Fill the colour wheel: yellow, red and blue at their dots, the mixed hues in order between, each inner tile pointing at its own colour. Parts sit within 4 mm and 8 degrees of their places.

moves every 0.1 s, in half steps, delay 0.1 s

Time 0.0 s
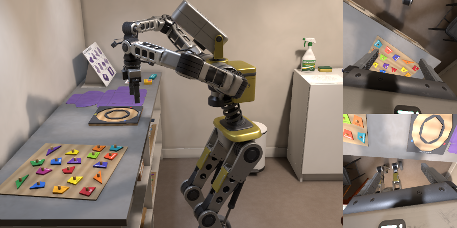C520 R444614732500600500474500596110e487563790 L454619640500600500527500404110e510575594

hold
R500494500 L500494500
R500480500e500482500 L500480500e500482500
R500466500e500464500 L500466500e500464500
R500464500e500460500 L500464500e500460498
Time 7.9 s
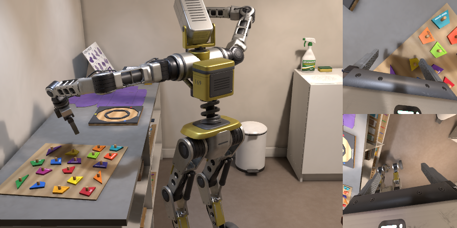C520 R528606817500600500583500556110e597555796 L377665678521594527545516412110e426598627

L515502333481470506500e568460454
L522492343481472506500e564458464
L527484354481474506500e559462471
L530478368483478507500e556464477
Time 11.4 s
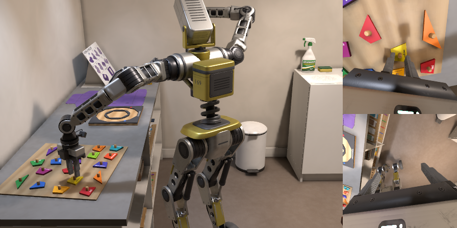C520 R528606817500600500583500556110e597555795 L394684596500600500580500440027e454592610

L500516500
L500508500500500500473
L500504500
hold
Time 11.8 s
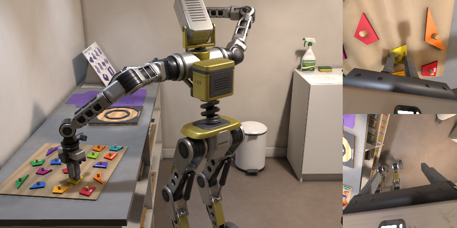C520 R528606817500600500583500556110e597555796 L394688596500600500580500440027e453593610

hold
L500498500
L500482500
L500462502
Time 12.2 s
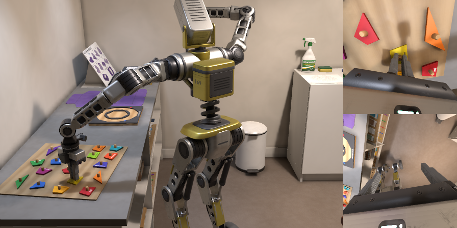C520 R528606817500600500583500556110e597555796 L394688596500600500580500440011e453593610

L501454506500496500500
L501458516500488500500
L499470536500474500500e508472503
L499480560500462500500e499472506
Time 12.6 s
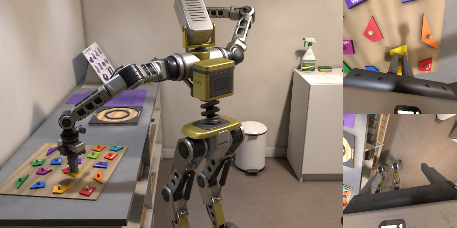C520 R528606817500600500583500556110e597555796 L394679598500600500583500444011e455587610

L498490584500450498500e489470511
L497496602502442498500
L496500612500440500500
L497500618500438500500
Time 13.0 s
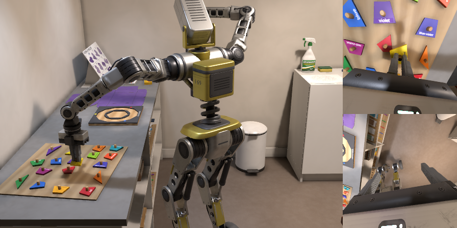C520 R528606817500600500583500556110e597555795 L394676612501600499596499471011e453581613

L497500620502438500500
L497500618502438500500e457490526
L497500618500438500500e455500526
L497500620500436500500e451510528
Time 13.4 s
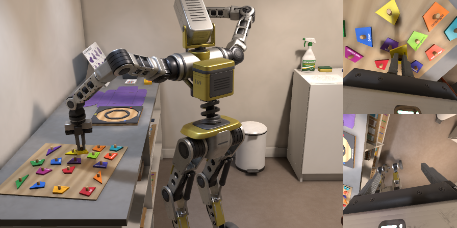C520 R528606817500600500583500556110e597555795 L393676642500600500597500523011e444575619

L497500618500436500500e449520528
L495500618500438500500
L495500618500438500500
L497500618500438500500
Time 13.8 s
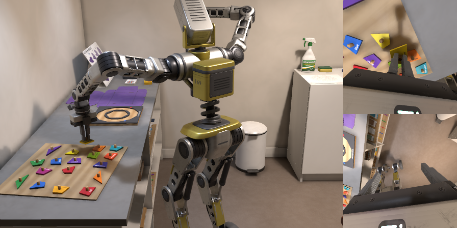C520 R528606817500600500583500556110e597555795 L392676669500600500576500565011e432580626

L497500618500438500500
L497500618502436500500
L497500620502436502500
L495500620500438502500
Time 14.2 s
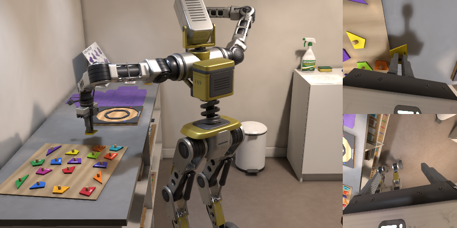C520 R528606817500600500583500556110e597555796 L392676695501600500538500592011e420593635

L495500618500438500500
L497500618500438500500
L497500620500438500500e471564602
L497500620500440500500
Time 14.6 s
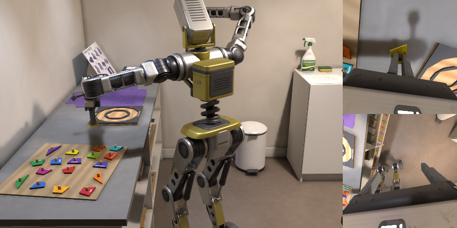C520 R528606817500600500583500556110e597555796 L391676722500600500492500600011e410611653

L497500620500440500500
L497500618502438500500
L497500618502438502500
L499500618500440502500
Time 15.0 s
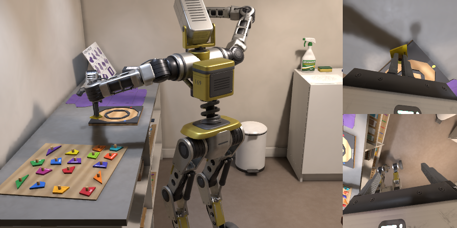C520 R528606817500600500583500556110e597555795 L390676745501600500453501588011e407621678

L498500610500444500500
L497500594500448500500
L497504572502458502500
L499506550502470502500
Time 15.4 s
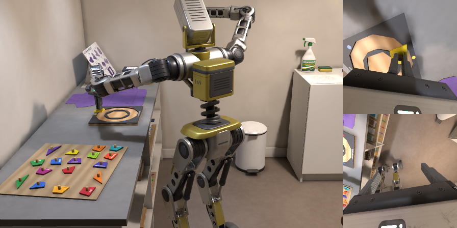C520 R528606817500600500583500556110e597555795 L389676772501600499416501555011e412623704

L499510528500482500500
L497512514500492500500
L498514504
L500512500
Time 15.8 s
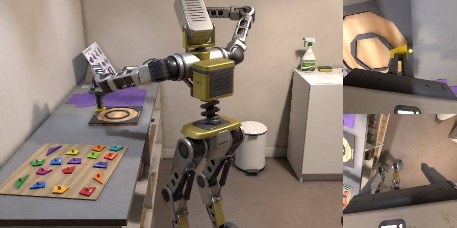C520 R528606817500600500583500556110e597555795 L389678780500600500409500541011e416623713

hold
L500502500
hold
hold
hold
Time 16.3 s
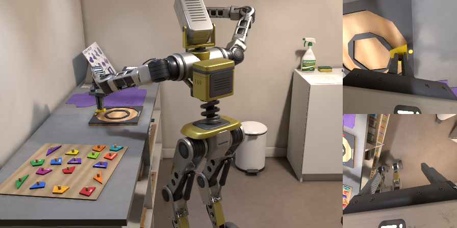C520 R528606817500600500583500556110e597555795 L389680780500600500409500541011e416623713

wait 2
L496510502500496500500
L494520503500494500500
L496518504500496500500
L498510502
